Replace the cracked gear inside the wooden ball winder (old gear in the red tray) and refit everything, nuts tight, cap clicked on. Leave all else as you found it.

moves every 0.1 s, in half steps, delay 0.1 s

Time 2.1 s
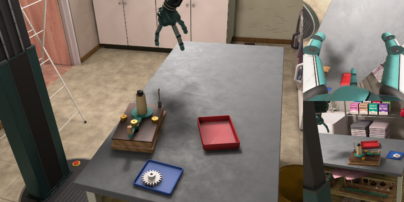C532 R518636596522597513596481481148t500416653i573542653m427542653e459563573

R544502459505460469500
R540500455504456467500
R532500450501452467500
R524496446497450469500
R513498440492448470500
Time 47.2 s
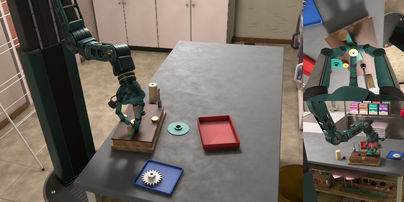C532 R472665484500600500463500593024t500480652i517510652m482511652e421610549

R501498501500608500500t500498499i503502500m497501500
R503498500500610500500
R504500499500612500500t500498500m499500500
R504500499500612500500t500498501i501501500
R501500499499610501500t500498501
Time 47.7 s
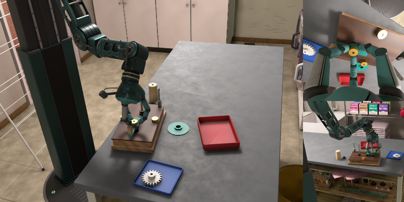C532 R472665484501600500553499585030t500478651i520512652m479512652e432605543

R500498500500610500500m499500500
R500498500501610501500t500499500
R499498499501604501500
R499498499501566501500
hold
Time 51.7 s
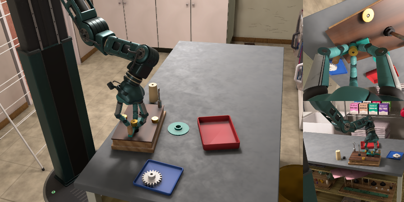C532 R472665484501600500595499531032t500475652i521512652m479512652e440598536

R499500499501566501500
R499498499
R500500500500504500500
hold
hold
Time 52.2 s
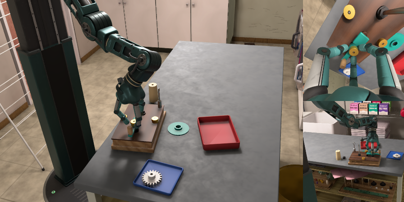C532 R472665484500600500600500491032t500475652i521512652m479512652e445590528

R500500500500498500500t500501500i498499500m502499500
R500500500500496500500t500503500i496498500m504498500
R500500500500484500500
R500500500500466500500t500503500i496498500m504498500
R500502500500434500500t500503501i496498500m503498500
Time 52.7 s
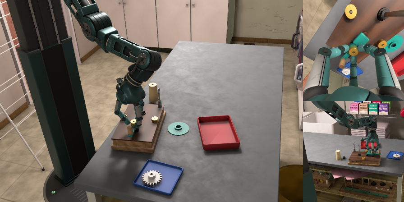C532 R472665484500600500600500499026t500478652i518511652m482510652e444591529

R500502500500406500500t500503501i501500500m500500501
R499502501500392500500t500501500i498499499m502499499
R499500501500390500500t500505497i492495496m507496496
R499500501499390499500t500508495i486492493m512493493
R499500501499388499500t500509496i485492493m514492493
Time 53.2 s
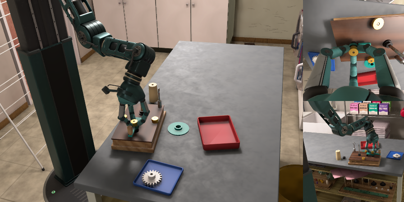C532 R472665484500600501564500576022t500480652i517510652m484509652e436602540

R499500501500388500500t500508496
R500500500500390500500
R499500499499392499500m512493494
R499500499499398499500
R499498499499434499500
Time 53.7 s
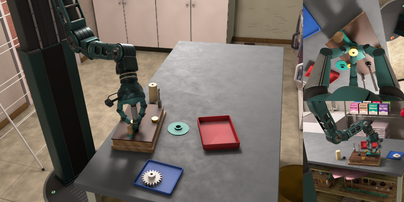C532 R472665484500600500470500596021t500481651i517510652m484509652e423609549

R500498497499474499500
R500500497500494500500
hold
hold
R499500499500502500500t500506498i489494495m510494495
R499498499500506500500t500502499i496498498m504498498
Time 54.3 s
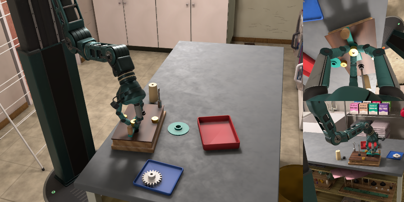C532 R472665484500600500451500587021t500481651i517510652m484509652e420610549

R499498499500518500500t500499500i501500500m499500500
R499498499500536500500i501501500
R500498500501566501500t500498500i502501500m499501500
R500500500501594501500t500498500i502501500m499501500
R503500500500608500500t500498500i502501500
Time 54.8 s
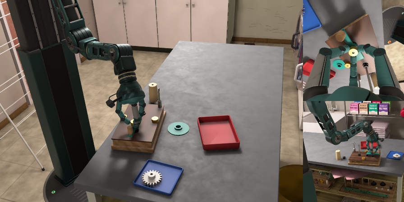C532 R472665484500600500477500597025t500479652i518510652m482510653e422610549

R503500500500610500500t500499500m499501499
R503500500500610500500i502501500m498501499
R501500499499612501500t500499500m498501500
R500498500499612501500
R500498500500610500500t500498501m499501501
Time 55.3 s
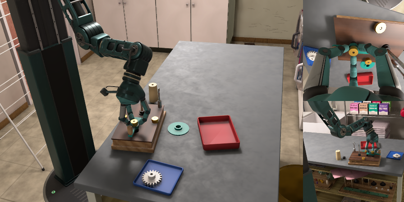C532 R472665484500600500569500572030t500477652i521512652m480512652e435603541

R500500500503610500500
R499500499501602501500
R499498499501566501500
hold
R500500500500504500500
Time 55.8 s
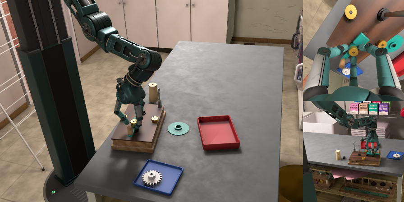C532 R472665484500600500600500493033t500475653i521512652m479512653e445591528

hold
hold
R501500499500498500500t500503500i498499500m503498500
R501500499500496500500t500505500i496497500m505497500
R500500500500484500500t500505500
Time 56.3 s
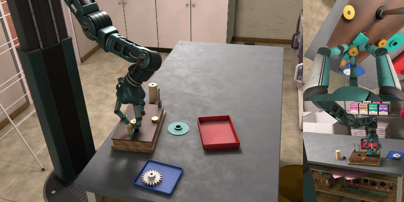C532 R472665484500600500600500491032t500476653i521512652m479512653e445590528

R499500501500466500500t500505500i496497500m504498500
R500502500499434499500t500503499i497498498m504498498
R500502500499406499500t500506496i492495495m508495495
R499502501500392500500t500510495i487492493m513493493
R499502501500390500500
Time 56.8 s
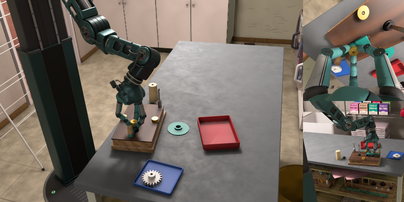C532 R472665484501600500593500536022t500480652i517510652m484509652e441597535

R499500501500388500500
R499500501500388500500i488493494m511494494
R497500500499388499500
R497500500499390499500
R497500500499392499500
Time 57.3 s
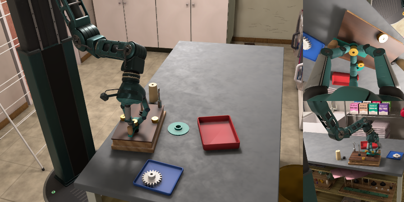C532 R472665484500600501519499598021t500481652i517510652m485509652e428607546

R499500499499398499500
R497500497499432499500
hold
R500500497501496499500
hold
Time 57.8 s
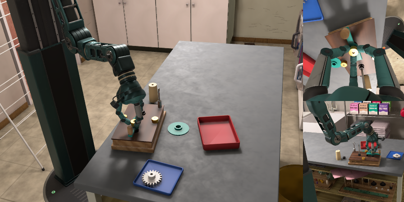C532 R472665484500600499451501587021t500481652i517510652m484509652e420610550

hold
Rt500507496i490494495m509495495
R499500499501504499500t500503499i496498499m504498499
R499498499500518500500t500499500i501500500m499500500
R499498499500536500500t500499500i501501500
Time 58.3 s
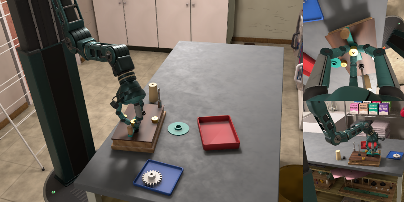C532 R472665484500600499453501588022t500480652i517510652m484509652e420610550

R499500499503568500500t500498500i502501500m499501500
R500500500503594500500t500498500i502501500m499501500
R503500500500608500500t500498500i502501500m499501499
R503500500499612501500
R501500499500612500500m499501499
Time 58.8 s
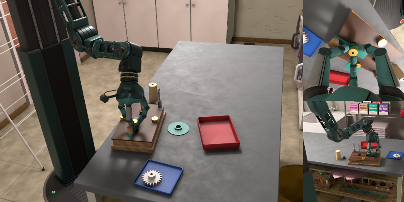C532 R472665484500600500525500597028t500477652i519511652m481511652e427608547

R501498499500610500500t500499500i501501500m498501500
R501500499500610500500t500499500
R501500499501610501500t500499500i501501500m498501501
R500500500501610501500t500499500
R500498500500604500500
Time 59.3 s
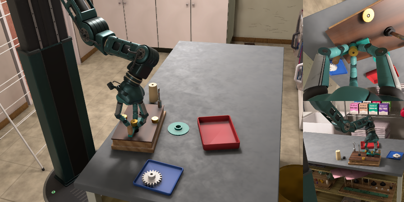C532 R472665484500600500595500531031t500476652i521512652m479512652e440598536

R499498499500566500500
R499498499501526501500
hold
hold
R500500500499498499500t500502500i499499500m502499500
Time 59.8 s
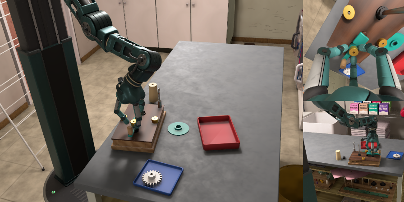C532 R472665484500600500600500491032t500475652i521512652m479512652e445590528

R501500499499494499500t500504500i497498500m504498500
R500500500500482500500t500504500
R500500500500466500500t500504500i497498500m504498500
R500502500500436500500t500504500i497498500m504498500
R501504501500406500500t500501499i498499499m502499499
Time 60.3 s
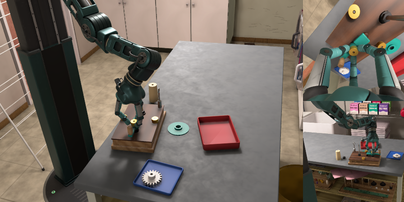C532 R472665484500600500600500509024t500480652i518511652m483510653e444592530

R500502503500392500500t500505498i493496497m506496497
R499502501500390500500t500509496i488493494m511494494
R499502501500390500500t500510495i488493493m512493493
R499500501499388499500i488493494
R499500501499388499500t500509496
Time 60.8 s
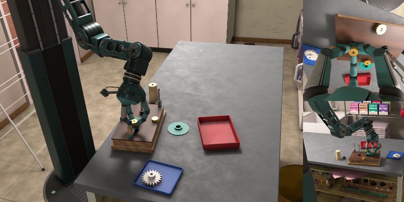C532 R472665484500600501548499588021t500481652i517510651m485509651e433604542

R497500500499388499500
R499500499499390499500
R499500499499398499500
R499500496500434497500
R499500496500474497500
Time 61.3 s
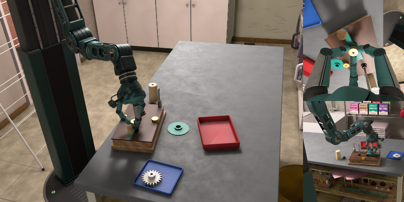C532 R472665484499600500456500590021t500481652i517510651m485509651e421610549

hold
hold
Rt500507497i491494496m509495496
R499500499501504499500t500503499i496498499m504498499
R499498499501518499500t500499500i501500500m499500500
R499498499501536501500t500499500
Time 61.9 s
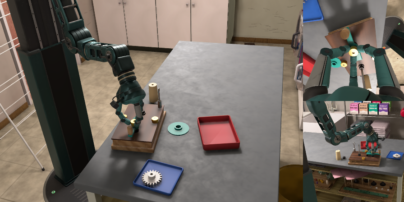C532 R472665484500600499452501588022t500481652i517510652m484509652e420610550

R500500500501566501500t500498500i502501500m499501500
R500500500501594499500t500498500i502501500m499501500
R503500500500608500500m499501499
R503500500500612500500
R503500500500612500500
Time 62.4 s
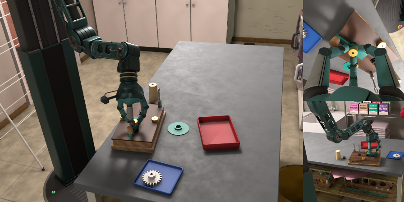C532 R472665484500600501515499599028t500478652i519511652m481511652e427608547

R501500499500610500500t500499500i501501500m499501500
R501498499500610503500t500498500i502501500m498501501
R501498499501612501500
R501498499500610500500
R499500499500602500500
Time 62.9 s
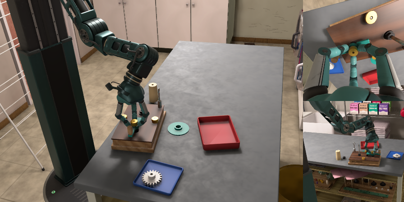C532 R472665484500600500592500540031t500476652i521512652m479512652e440598535

R499498499501566501500
R499498499501526501500
hold
hold
Rt500502500i499499500m502499500
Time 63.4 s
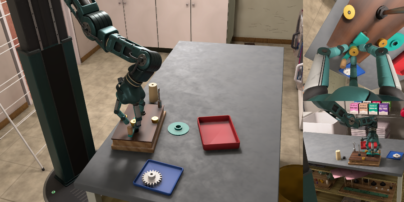C532 R472665484500600500600500491032t500475652i521512652m479512652e445590528

R500500500499496499500t500504500i497498500m504498500
R500500500500484500500
R499502501500466500500t500504500i497498500m504498500
R500502500500434500500t500504500i497498500m503498500
R501504501500406500500t500499500i499500500
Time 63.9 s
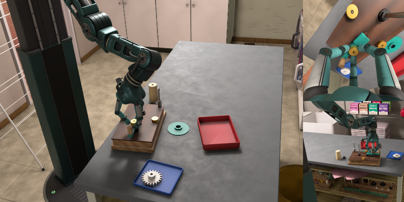C532 R472665484500600500600500503025t500479652i518511652m483510652e444592530

R501502501500392500500t500502499i496497498m505497498
R499502501500388500500t500507497i491495496m509495495
R497500500499388499500t500511495i487493494m513493493
R499500501499390499500i488493494
R499500501500390500500
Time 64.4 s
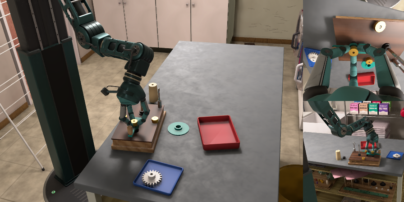C532 R472665484500600501556500583021t500481652i517510652m484509652e433604543

R497500500500390500500i488493494
R497500500499392499500
R497500500499398499500
R499500499499432499500
hold
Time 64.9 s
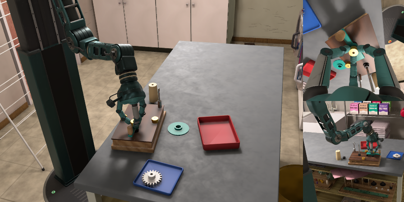C532 R472665484499600500462500593021t500481651i517510652m484509652e421610549

R499500499501496499500
hold
hold
Rt500507497i491494495m510494495
R499500499501504501500t500503499i496498498m504498498
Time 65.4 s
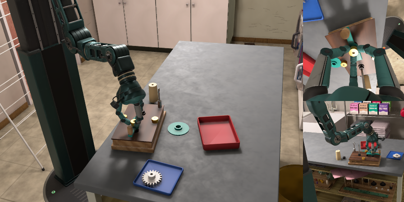C532 R472665484500600499451501587021t500481651i517510652m484509652e420610550

R499498499501518501500t500499500i501500500m499500500
R499498499501536499500t500499500i501501500
R499498499501568499500t500498500i502501500m499501500
R500500500501596501500t500498500i502501500m499501500
R501500501501608501500t500498499m499501499
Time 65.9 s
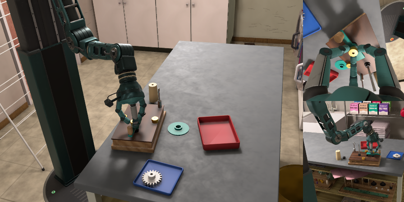C532 R472665484500600500486500599026t500479652i519511652m481511653e422610549

R503500500500610500500t500499500
R503500500500610500500
R501500499500610500500t500499500m498501500
R501498499500612500500t500499500i501501500
R501498499501612501500t500498501
